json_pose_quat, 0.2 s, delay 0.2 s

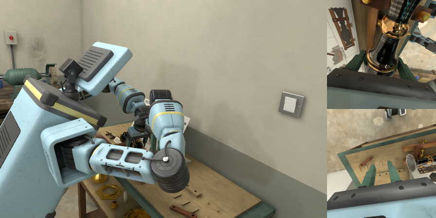R 361 -301 1036, 0 0 -100, 1 100 0, 32. L 443 -18 909, 1 32 -95, -100 5 1, 82. Base. Camera -177 -1003 1487, 59 75 -30, 79 -60 7
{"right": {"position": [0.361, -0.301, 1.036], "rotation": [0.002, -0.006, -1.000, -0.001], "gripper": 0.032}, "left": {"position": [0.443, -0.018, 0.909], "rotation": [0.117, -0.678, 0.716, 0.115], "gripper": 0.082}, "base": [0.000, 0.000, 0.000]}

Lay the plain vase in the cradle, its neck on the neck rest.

{"left": {"position": [0.443, -0.010, 0.881], "rotation": [0.132, -0.676, 0.713, 0.131], "gripper": 0.072}}
